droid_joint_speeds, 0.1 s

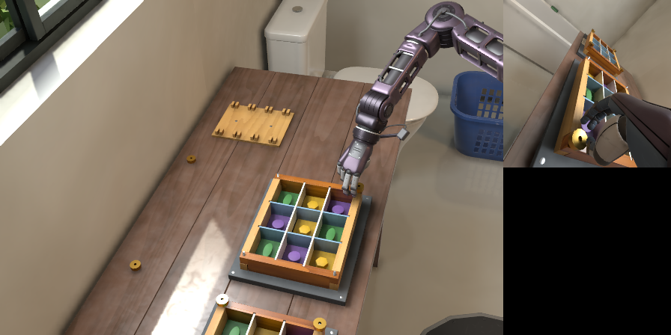R joints 101 44 -123 112 95 -27 -11, 450 -64 79, 1 0 -100, 32 95 1, 14, tips 1 37 98, 20 63 106, 5 64 105, -8 33 55, -18 33 50. Torso joints 650. Base. Camera 308 957 1076, 28 -69 -67, -95 -31 -7

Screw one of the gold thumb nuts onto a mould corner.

[0.00, 0.00, 0.00, 0.00, 0.00, 0.00, -0.01, 0.70, 0.013, -0.040, 0.014, 0.000, 0.000, 0.000, 0.000, 0.000, 0.000, 0.000, 0.000, 0.000, 0.000, 0.000, 0.000, -0.001, 0.000, 0.000, 0.00]
